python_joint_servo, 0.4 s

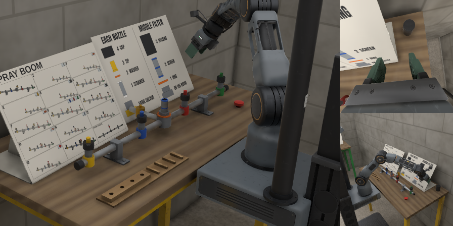R joints 42 36 80 34 42 -64, 564 -356 154, 57 -1 -82, 1 -100 1, 57. Torso joints 465. Base. Camera -529 1365 798, 52 -75 -41, -81 -59 5
arm.servo_j([0.730, 0.628, 1.393, 0.600, 0.729, -1.116])
arm.gripper.move(0.057)
torso.move(0.465)
base.move(0.000, 0.000, 0.000)

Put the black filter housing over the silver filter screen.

arm.servo_j([0.743, 0.952, 0.965, 0.774, 0.747, -1.200])
